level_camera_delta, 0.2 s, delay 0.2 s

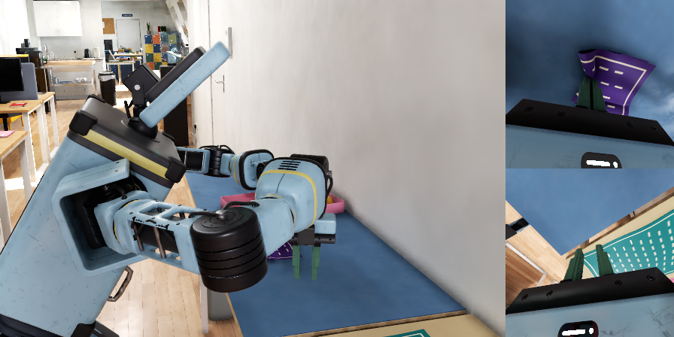R 102 463 911, 0 100 -1, 99 0 -12, 24. L 50 575 1319, 0 100 1, 28 1 -96, 2. Base. Camera 589, 0 26 97, 100 1 0

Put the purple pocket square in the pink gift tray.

R500500500 L501488496500500500501
